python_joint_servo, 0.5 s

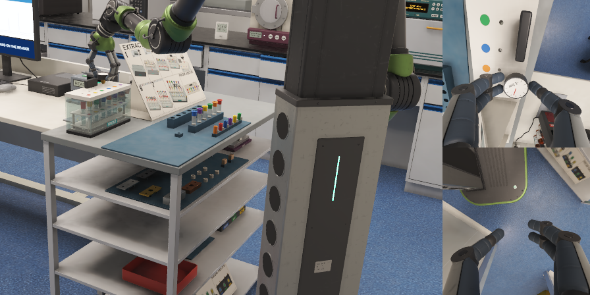R joints 1 -26 85 -1 -99 -1, 151 -223 713, 0 0 -100, 100 0 0, 39, tips 0 -29 145, 12 28 147, -12 28 147. L joints 16 37 64 -22 -68 -144, 702 440 1028, 0 -1 -100, 64 77 -1, 40, tips 0 29 145, 12 -28 146, -12 -28 147. Torso joints 758. Base. Camera -1176 649 1435, 89 -32 -33, -31 -95 7
right.servo_j([0.015, -0.457, 1.479, -0.012, -1.719, -0.013])
right.gripper.move(0.039)
right.move_thumb(0.000, -0.029, 0.145)
right.move_index(0.012, 0.028, 0.147)
right.move_middle(-0.012, 0.028, 0.147)
left.servo_j([0.282, 0.644, 1.126, -0.391, -1.194, -2.507])
left.gripper.move(0.040)
left.move_thumb(0.000, 0.029, 0.145)
left.move_index(0.012, -0.028, 0.146)
left.move_middle(-0.012, -0.028, 0.147)
torso.move(0.758)
base.move(0.000, 0.000, 0.000)

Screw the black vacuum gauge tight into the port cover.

right.gripper.move(0.040)
right.move_thumb(0.000, -0.029, 0.146)
left.servo_j([0.231, 0.879, 0.699, -0.700, -1.610, -1.527])
left.gripper.move(0.042)
left.move_thumb(0.000, 0.030, 0.145)
left.move_index(0.012, -0.029, 0.146)
left.move_middle(-0.012, -0.029, 0.147)
